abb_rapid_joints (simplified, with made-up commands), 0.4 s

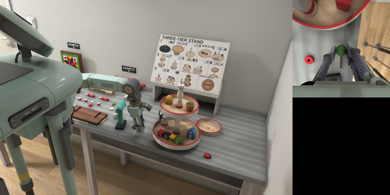R joints -37 93 81 127 85 83 -5, 573 -219 57, 4 -20 -98, -100 -7 -3, 30. Torso joints 618. Base. Camera -345 -664 816, 79 36 -49, 42 -91 1
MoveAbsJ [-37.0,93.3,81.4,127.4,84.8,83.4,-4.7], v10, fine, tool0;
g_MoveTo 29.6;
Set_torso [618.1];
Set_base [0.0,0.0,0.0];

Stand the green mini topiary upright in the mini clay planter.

MoveAbsJ [-35.4,102.0,77.7,132.7,88.5,86.3,-25.3], v100, fine, tool0;
g_MoveTo 27.9;
Set_base [0.2,0.2,0.0];
